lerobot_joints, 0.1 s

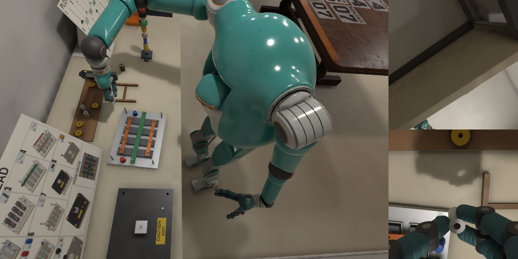R joints 78 56 -68 99 -98 85 -19, 480 -186 868, 1 -1 -100, -21 -98 0, 5, tips 0 -11 145, 12 11 146, -12 11 147. L joints -11 4 36 25 -42 103 -107, 102 322 610, 97 -19 14, 7 81 58, 126, tips 0 75 145, 12 -74 147, -12 -74 147. Torso joints 469. Base. Camera 381 390 1544, -24 -44 -86, -95 29 12
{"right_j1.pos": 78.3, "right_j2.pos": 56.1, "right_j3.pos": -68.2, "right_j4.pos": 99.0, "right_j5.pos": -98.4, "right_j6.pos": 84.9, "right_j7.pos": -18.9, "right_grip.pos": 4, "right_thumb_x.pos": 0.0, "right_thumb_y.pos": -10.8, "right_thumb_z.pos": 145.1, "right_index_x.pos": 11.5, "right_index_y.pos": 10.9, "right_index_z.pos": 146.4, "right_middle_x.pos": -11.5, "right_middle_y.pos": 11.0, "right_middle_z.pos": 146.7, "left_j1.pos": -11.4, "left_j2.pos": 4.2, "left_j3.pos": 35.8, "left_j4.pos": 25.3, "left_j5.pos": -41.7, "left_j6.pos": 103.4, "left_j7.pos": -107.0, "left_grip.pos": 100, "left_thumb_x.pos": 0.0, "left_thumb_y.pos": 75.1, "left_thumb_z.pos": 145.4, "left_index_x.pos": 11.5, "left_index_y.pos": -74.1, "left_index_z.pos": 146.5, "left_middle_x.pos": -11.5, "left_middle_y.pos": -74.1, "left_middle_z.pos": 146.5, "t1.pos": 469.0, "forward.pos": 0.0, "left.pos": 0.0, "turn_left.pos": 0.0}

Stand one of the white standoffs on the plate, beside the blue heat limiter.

{"right_j1.pos": 78.4, "right_j2.pos": 55.2, "right_j3.pos": -68.4, "right_j4.pos": 104.7, "right_j5.pos": -99.1, "right_j6.pos": 86.0, "right_j7.pos": -13.0, "right_grip.pos": 0, "right_thumb_x.pos": 0.0, "right_thumb_y.pos": -3.7, "right_thumb_z.pos": 142.2, "right_index_x.pos": 11.5, "right_index_y.pos": 5.2, "right_index_z.pos": 144.4, "right_middle_x.pos": -11.5, "right_middle_y.pos": 5.6, "right_middle_z.pos": 144.7, "left_j1.pos": -11.4, "left_j2.pos": 4.2, "left_j3.pos": 35.8, "left_j4.pos": 25.4, "left_j5.pos": -41.7, "left_j6.pos": 103.4, "left_j7.pos": -107.0, "left_grip.pos": 100, "left_thumb_x.pos": 0.0, "left_thumb_y.pos": 75.1, "left_thumb_z.pos": 145.4, "left_index_x.pos": 11.5, "left_index_y.pos": -74.1, "left_index_z.pos": 146.5, "left_middle_x.pos": -11.5, "left_middle_y.pos": -74.1, "left_middle_z.pos": 146.5, "t1.pos": 469.0, "forward.pos": 0.1, "left.pos": 0.1, "turn_left.pos": 0.0}
